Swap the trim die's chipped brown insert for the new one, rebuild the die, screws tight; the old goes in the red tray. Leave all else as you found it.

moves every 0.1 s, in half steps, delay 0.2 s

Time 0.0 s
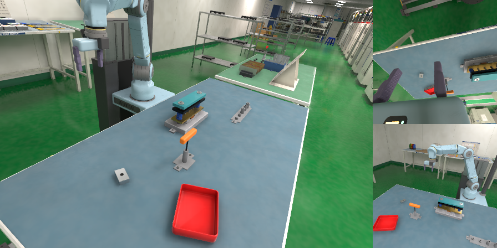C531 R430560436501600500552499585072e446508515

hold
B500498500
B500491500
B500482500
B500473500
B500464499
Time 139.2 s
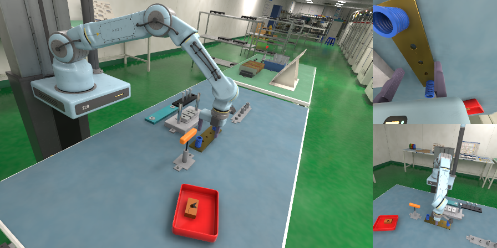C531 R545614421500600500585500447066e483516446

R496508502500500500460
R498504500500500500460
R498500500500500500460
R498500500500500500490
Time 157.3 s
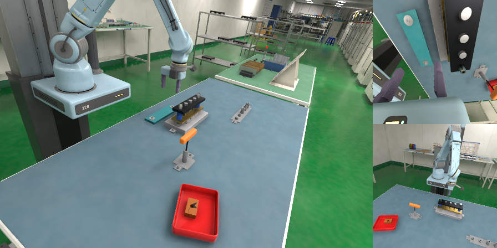C531 R500588460501600500585500447066e451472471

R492566501
R498540502
R500516500
R500506500
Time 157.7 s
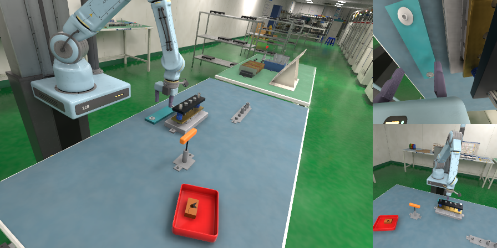C531 R495606461500600500585500447066e462481470

R500502500
hold
hold
hold
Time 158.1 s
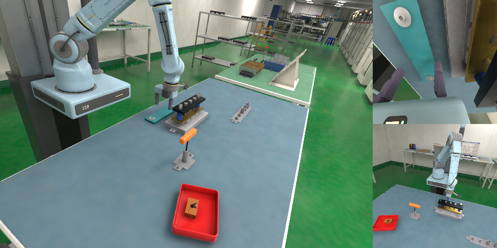C531 R495609461500600500585500447066e464483469

R500510500
R498522500
R498536502
R498542502
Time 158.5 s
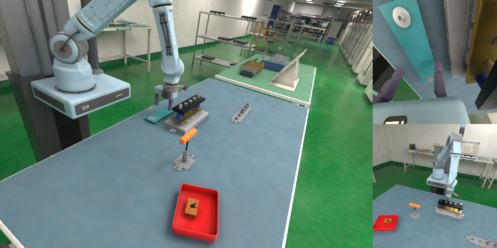C531 R495610461500600500585500447066e464483469

R498536500
R496522500500500500460
R496508502500500500460
R498502502500500500460
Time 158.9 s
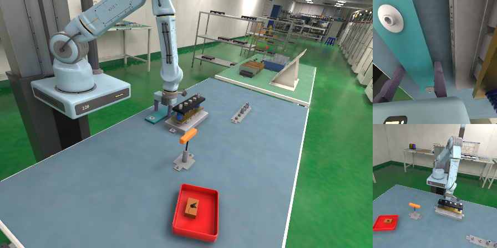C531 R495618462500600500585500447066e469489468

R500502502500500500460
R500502502500500500490
R500502502500500500490
R500502502500500498490
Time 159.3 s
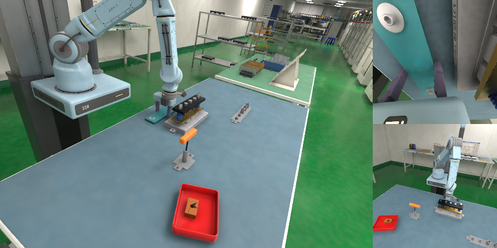C531 R494618462500600500585501447056e470490468

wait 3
R500490502
R500476502
R500446500
R500420500e448442506
R500398500e434436507
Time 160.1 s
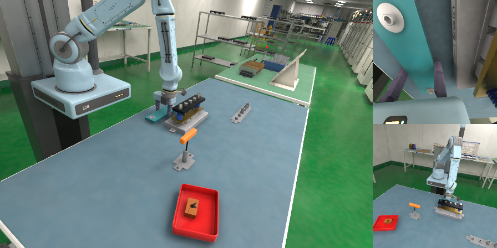C531 R494616462501600500585499447056e469488469

R502394498500502502500e433438510
R517406494e446454506
R537420490
R561434483
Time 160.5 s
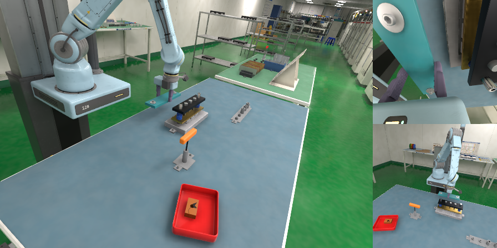C531 R494596462500600500585500447056e456476471

R578446477
R589460472
R590472474
R578490477
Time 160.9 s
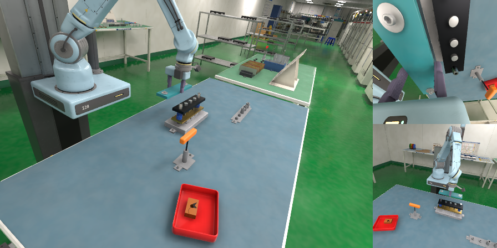C531 R508584458500600500585500447056e453473471

R559508483
R531516490
R510514497
R500506500
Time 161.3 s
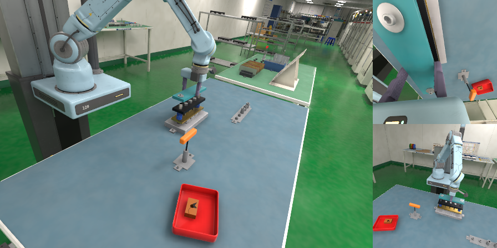C531 R524584453500600500585500447056e461480468

hold
hold
hold
hold
R496500500502498504500
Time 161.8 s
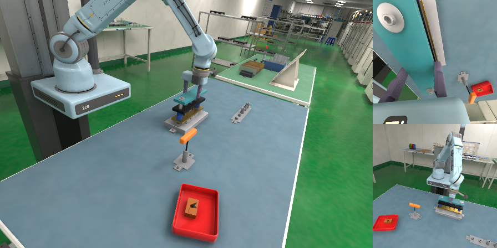C531 R524586453501600500585499447056e463482468

R496508500
R498512500
R498512502
R498512500
R498512500
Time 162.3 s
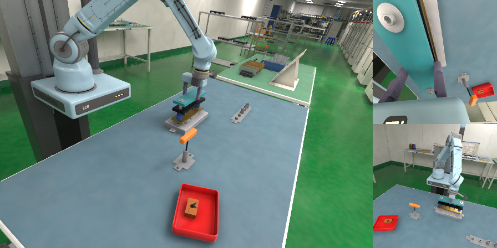C531 R524588453500600500585500448056e464484468

hold
hold
R498500500
R498502500
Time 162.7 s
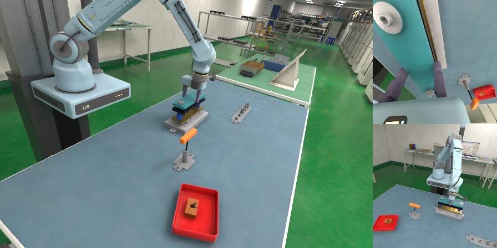C531 R524591453499600500585501448056e466485467

hold
hold
R500494500
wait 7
R500500500500500500510
hold
hold
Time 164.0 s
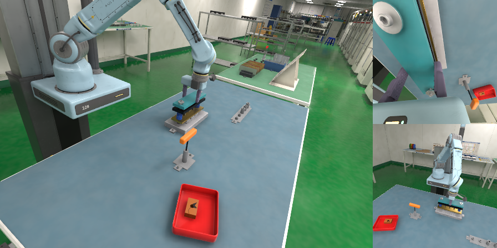C531 R524591453499600500585501448056e466485467

hold
R500498500
R502490498
R503478494500500498500
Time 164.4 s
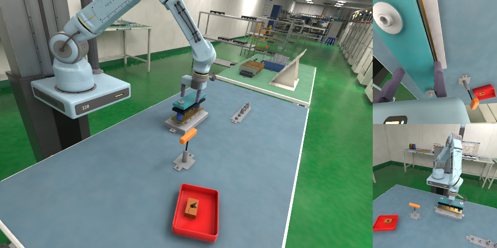C531 R524591453500600500585501448066e466485467

R501458476
R497444456500500500469
R494450428
R492468408
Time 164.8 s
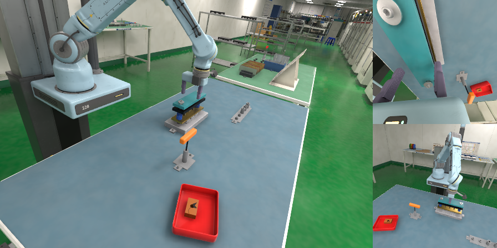C531 R524584449500600500585500448066e464483466

R491484398
R490490396
R490494396
R492496394
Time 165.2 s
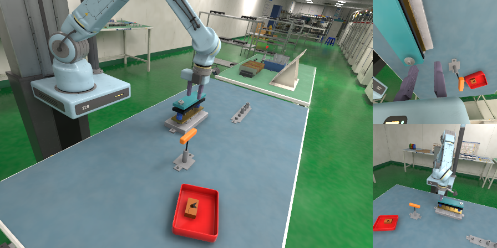C531 R522578430500600500585500448035e461480457

R492498394
R493498398
R491498398498500500500
R491504400
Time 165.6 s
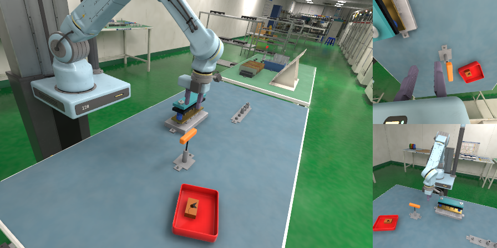C531 R520577407500600501585500448035e461483445

R492516410
R494528430
R498530462
R500526486
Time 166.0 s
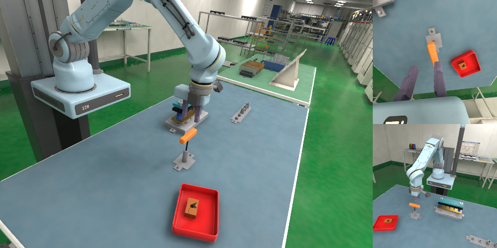C531 R518579387500600500585500448035e462489433

R500518498
hold
R500502500
hold
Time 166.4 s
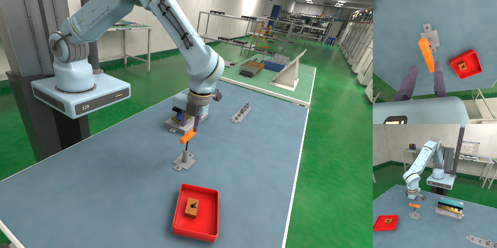C531 R518584383500600500585500448035e463493429

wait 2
R498514502500502502500
R496528502
R498544502
R498550502
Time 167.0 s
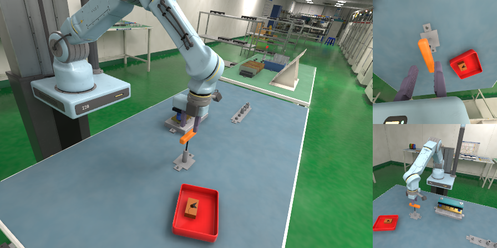C531 R518585383500600500585500447035e464494429

R498542502
R496528502502500500465
R496512502
hold
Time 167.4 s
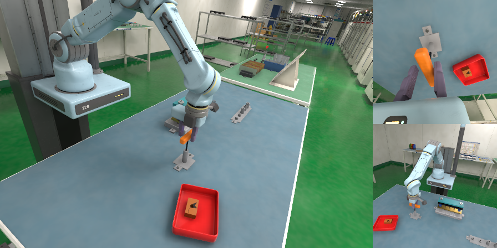C531 R518595384499600500585501447035e466498428

hold
hold
hold
hold
